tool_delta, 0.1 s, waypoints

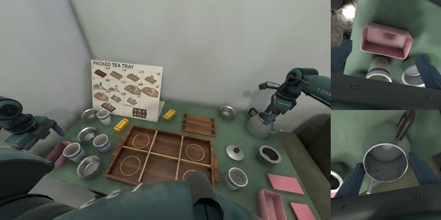R 486 418 394, 0 100 0, 56 0 83, 76. L -458 434 247, 0 100 0, 9 0 100, 109. Base. Camera 526, 0 69 73, 100 0 0

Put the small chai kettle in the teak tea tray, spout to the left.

R500500499500501501488 L500500500 B499500500
